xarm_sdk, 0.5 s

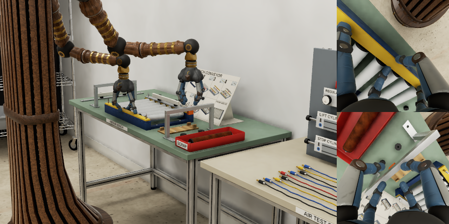R 604 -395 983, 0 0 -100, 0 100 0, 64, tips 0 -42 179, 42 0 179, 0 42 179, -42 0 179. L 462 66 865, 0 0 -100, -100 0 0, 23, tips 0 23 177, 131 0 169, 0 -20 178, -130 -1 170. Base. Camera -933 -2466 1568, 54 80 -24, 83 -56 0
right.set_servo_cartesian([604.1, -394.7, 983.1, 179.9, -0.2, 179.9])
right.set_gripper_position(280)
right.move_thumb(0.0, -41.7, 178.6)
right.move_index(41.8, 0.1, 178.9)
right.move_middle(0.0, 42.3, 178.5)
right.move_ring(-42.0, 0.0, 178.8)
left.set_servo_cartesian([462.5, 65.7, 865.2, 179.7, 0.1, -90.2])
left.set_gripper_position(99)
left.move_thumb(0.0, 22.8, 177.5)
left.move_index(131.2, -0.2, 169.3)
left.move_middle(0.5, -19.6, 178.2)
left.move_ring(-130.0, -0.6, 169.8)
base.move(0.0, 0.0, 0.0)

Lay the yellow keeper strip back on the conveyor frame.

right.set_servo_cartesian([604.0, -394.6, 983.1, 179.9, -0.2, 179.9])
right.set_gripper_position(281)
right.move_thumb(0.0, -41.3, 178.6)
right.move_index(42.1, 0.0, 179.0)
right.move_middle(0.7, 41.9, 178.6)
right.move_ring(-41.6, -0.4, 178.0)
left.set_servo_cartesian([462.7, 65.1, 864.6, 179.7, -0.3, -90.2])
left.set_gripper_position(117)
left.move_thumb(0.0, 26.0, 177.2)
left.move_index(131.2, -0.2, 170.3)
left.move_middle(0.3, -21.8, 178.0)
left.move_ring(-130.3, -0.6, 170.5)
base.move(-0.1, 0.0, 0.0)
